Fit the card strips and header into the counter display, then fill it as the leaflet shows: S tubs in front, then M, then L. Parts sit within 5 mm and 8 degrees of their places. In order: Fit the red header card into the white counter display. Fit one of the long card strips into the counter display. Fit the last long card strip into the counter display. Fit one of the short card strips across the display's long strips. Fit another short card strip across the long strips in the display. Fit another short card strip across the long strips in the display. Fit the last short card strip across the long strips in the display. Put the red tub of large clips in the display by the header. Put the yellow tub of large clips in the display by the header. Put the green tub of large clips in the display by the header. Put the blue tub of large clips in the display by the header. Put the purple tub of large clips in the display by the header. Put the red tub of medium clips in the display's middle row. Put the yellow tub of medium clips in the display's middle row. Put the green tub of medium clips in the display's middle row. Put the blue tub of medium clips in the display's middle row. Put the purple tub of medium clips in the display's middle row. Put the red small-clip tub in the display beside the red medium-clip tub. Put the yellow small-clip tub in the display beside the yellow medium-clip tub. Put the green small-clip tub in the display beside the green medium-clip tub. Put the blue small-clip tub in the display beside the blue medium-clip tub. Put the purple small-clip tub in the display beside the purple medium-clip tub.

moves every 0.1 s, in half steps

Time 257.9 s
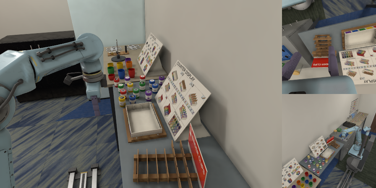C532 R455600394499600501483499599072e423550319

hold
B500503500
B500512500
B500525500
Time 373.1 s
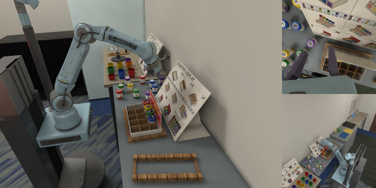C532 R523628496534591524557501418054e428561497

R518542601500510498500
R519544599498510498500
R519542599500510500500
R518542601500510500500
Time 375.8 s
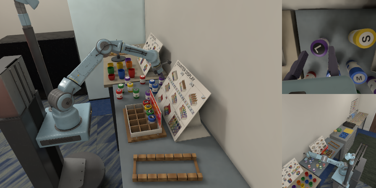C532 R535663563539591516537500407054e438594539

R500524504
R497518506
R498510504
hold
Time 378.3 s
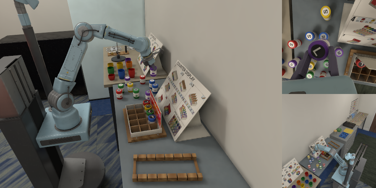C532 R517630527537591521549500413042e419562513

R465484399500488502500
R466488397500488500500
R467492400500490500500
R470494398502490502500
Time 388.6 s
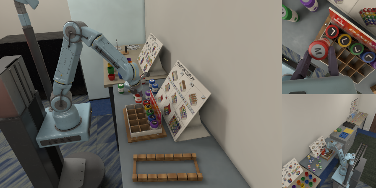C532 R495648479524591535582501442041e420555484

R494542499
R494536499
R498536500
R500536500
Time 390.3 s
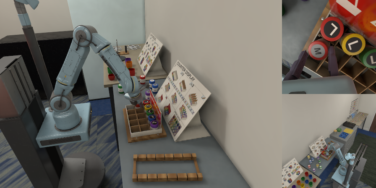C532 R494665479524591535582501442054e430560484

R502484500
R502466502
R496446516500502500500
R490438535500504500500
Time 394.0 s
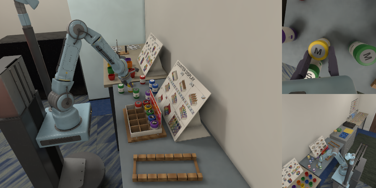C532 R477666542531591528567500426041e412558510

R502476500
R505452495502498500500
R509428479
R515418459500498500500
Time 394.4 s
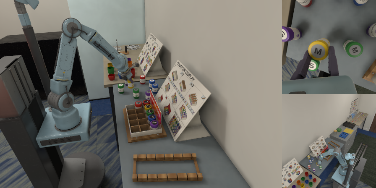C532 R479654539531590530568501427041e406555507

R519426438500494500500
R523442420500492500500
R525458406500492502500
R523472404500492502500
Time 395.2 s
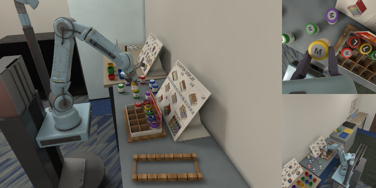C532 R489641499527590533577501436041e406551490

R522504398500492500500
R522508398500492500500
R522514400500492500500
R521520404500494500500
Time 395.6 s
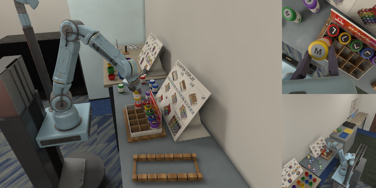C532 R494643476525590535581501441041e416553485

R515526425498496500500e550520488
R510526447
R505516474500500500500
hold
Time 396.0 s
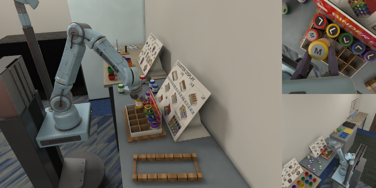C532 R496647467524590535581501442041e424557483

hold
hold
R502520500498500500500
R502542500
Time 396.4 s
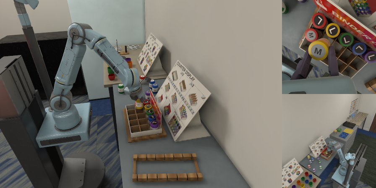C532 R496650467524591535582500442041e425557483

R502548500
R500542500500500498500
R500542500
R500544500
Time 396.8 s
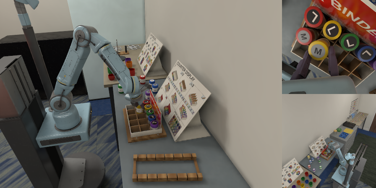C532 R497660467525590535581500442041e431560483

R500538500
R500528500
R500514498
hold
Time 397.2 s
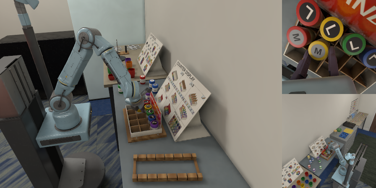C532 R497665467525590535581500442041e435563482

hold
hold
R500498502500500500512
hold
hold
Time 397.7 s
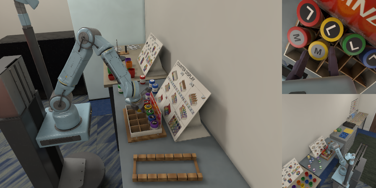C532 R497665467525590535581500442053e434563482

hold
R500492498
R502476498
R501458510
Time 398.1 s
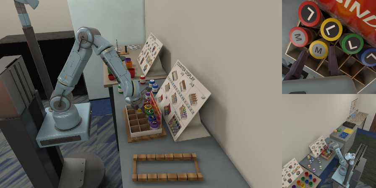C532 R497663467525590535582500442054e433562482

R498448532
R495452558
R490474581
R489492595
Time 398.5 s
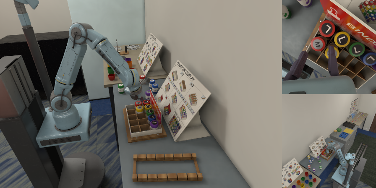C532 R496654478525590535582500442054e424557487

R488502599
R488506599
R488508599
R488510599
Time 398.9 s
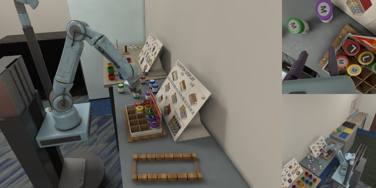C532 R493655500525591534581500442054e419556495

R489510595
R490512583
R490512565
R494510538
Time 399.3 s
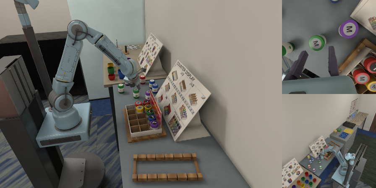C532 R491657518525591534581500442054e417557502

R496504518
hold
hold
hold
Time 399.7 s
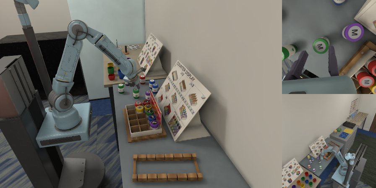C532 R490658520525591534582500442054e416557503

R502516500
R504530500500500502500
R502534502
R498526504
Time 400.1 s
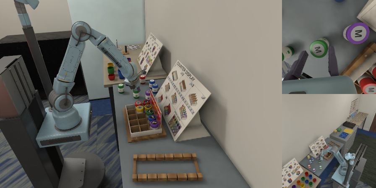C532 R490663521524591534581501442054e420559504

R496520502
R498516502
R498508502
hold
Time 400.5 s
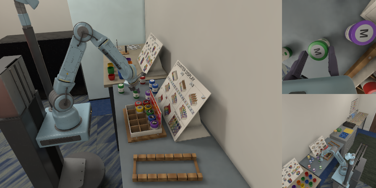C532 R490666521524591534581500442054e422560505

hold
hold
R500500500500498500460
R500500500500498500460
R500500500500500500460
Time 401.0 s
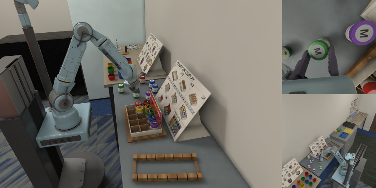C532 R490666521524591535582500443043e422560504

R500500500500500500490
R500498498500500500490
R501484488500500500490
R503468474
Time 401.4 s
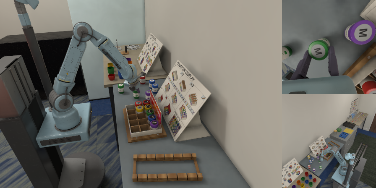C532 R490665520524591534582500443042e421559504

R506454452
R508448432
R509444421
R510446419
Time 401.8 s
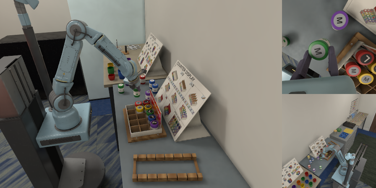C532 R491654507524591535582500443042e417555496

R510450417
R510456413
R511464407500502500500
R511474405
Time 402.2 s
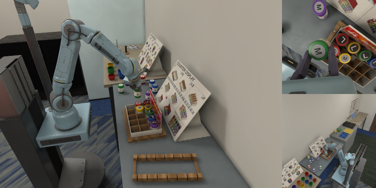C532 R494644487524591535582500442042e415554488

R513488407
R513502405
R513514403
R513518409e549524476
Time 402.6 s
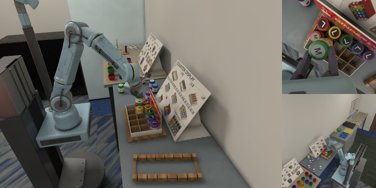C532 R497644466524591535582500442042e422556482

R512520429
R508518449
R503510474500500500500
hold
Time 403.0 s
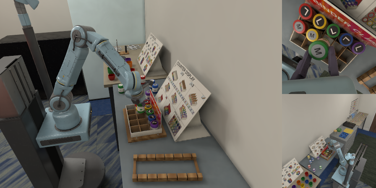C532 R499647455524591535582500442042e429560478

hold
hold
hold
R502520498
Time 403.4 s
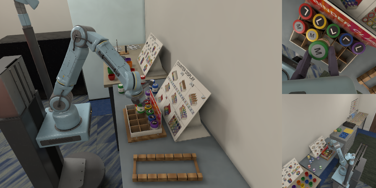C532 R499647455524591535582500442042e429560478

R502542498
R502548500
R500540500
R498542500
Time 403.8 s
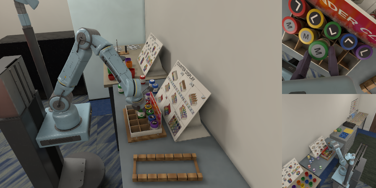C532 R499657455524591535582500442042e434563478

R500546500
R500538500
R500526498
R500514498
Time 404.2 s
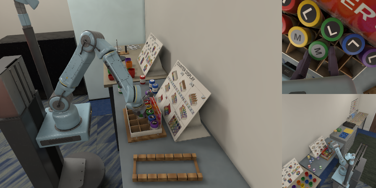C532 R499665454524591535582500442042e439566477

hold
hold
hold
R500500502498500500511
hold
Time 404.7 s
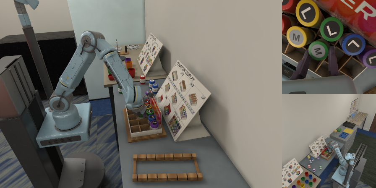C532 R499665454524591534582500442044e439566477

hold
hold
R500490498
R502474498
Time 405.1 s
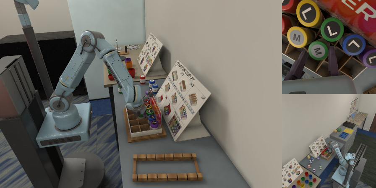C532 R499664454524591534582500442053e439566477

R503458510
R504444533
R505448559
R508468586
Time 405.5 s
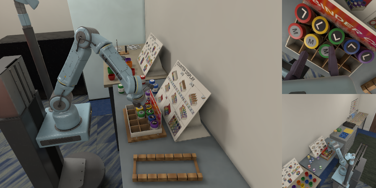C532 R500654461524591534582500442053e432561481

R508488600
R508498602
R508502600
R508504600
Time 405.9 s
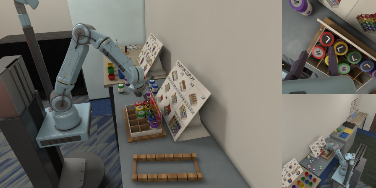C532 R501652480524591534582500442053e427560491

R508506602
R512508602
R518508601
R523508599
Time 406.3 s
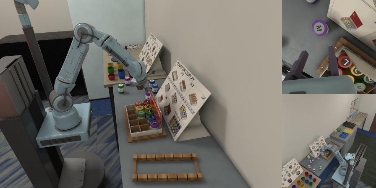C532 R504654502524591534582500442053e426561501

R531508598
R539510593
R551510584
R560510575
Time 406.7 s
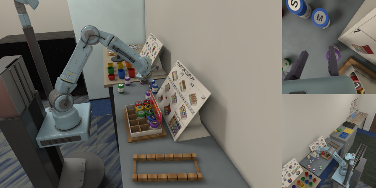C532 R512656526524591534582500442053e430568512

R561510562
R554508541
R536502520
R515500508
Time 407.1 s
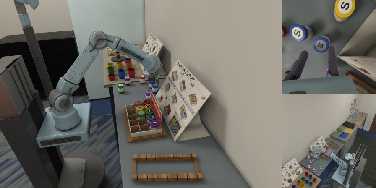C532 R523658535523591534581501442053e438576518

R504500500
hold
hold
hold
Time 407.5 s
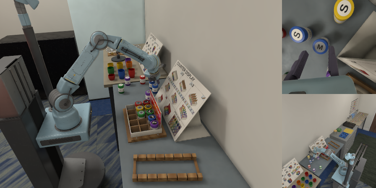C532 R524658536524591534582501442053e438576518

R500514500500500498500
R502528502
R500532502
R498528500
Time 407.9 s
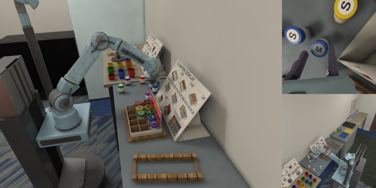C532 R524663536524591534582500442053e439578518

R496522502
R496518504e503506508
Re501504508
hold
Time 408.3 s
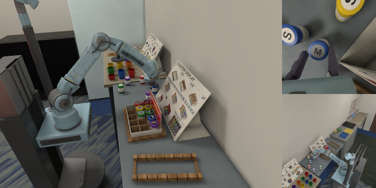C532 R523666536524591534582500442053e440579519

hold
R500500500
R500500500500500500460
R500500500500498500460
R500500500500498500460
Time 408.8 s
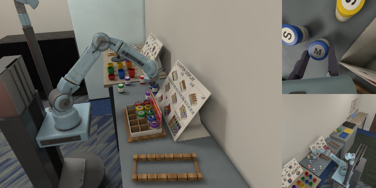C532 R523666536524591534582500443042e440579519

R500500500500500500460
R500500500500500500490
R500500500500500500490
R500496500500500500490
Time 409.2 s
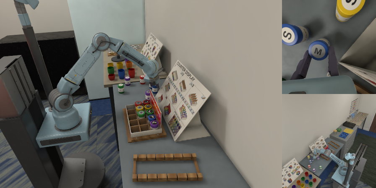C532 R523666536524591535582500443041e440579519

R493480493
R486458484
R473438469
R465428458
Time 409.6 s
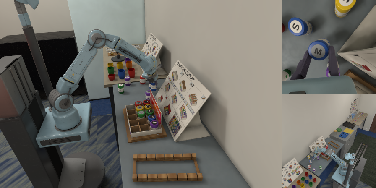C532 R520658533524591534582500443041e436573516

R460422447
R461428439
R462438429502502502500
R463442419
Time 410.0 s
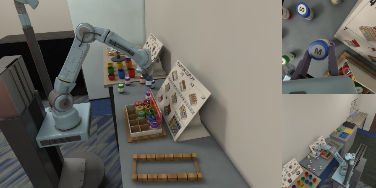C532 R511641517525590535582500442041e425562507

R468456412
R472468408
R475480400
R480492399
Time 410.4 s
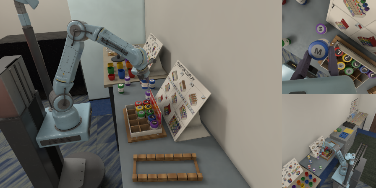C532 R505635496524590535582500442041e419556496

R486506400
R490514398
R492520396
R492522398
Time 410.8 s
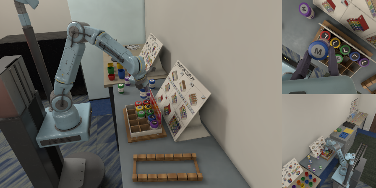C532 R503638474524590535582500442041e422556487

R493524401
R494526399
R493526401
R493526405
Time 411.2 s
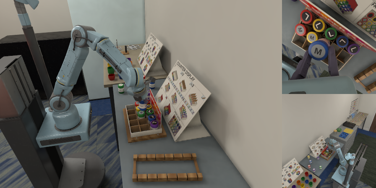C532 R501644452525590535582500442041e429560479

R497524423500500502500
R498520447e529520479
R499512472
hold
